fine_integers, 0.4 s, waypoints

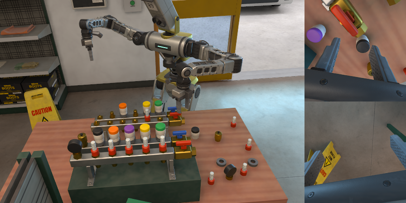R 321 -440 1099, 0 0 -100, 65 76 0, 110. L 450 343 1025, 1 0 -100, -98 21 -1, 49. Base. Camera 1384 872 1759, -67 -51 -54, -58 81 -5
32051,-43980,109862,-10798,-29495,-60,11000,45041,34297,102528,-19679,24404,-112,4942,0,0,0

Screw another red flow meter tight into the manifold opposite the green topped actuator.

32031,-43996,109877,-10800,-29499,-44,11000,33513,43517,100603,-17092,26405,73,4942,-20,2,-2
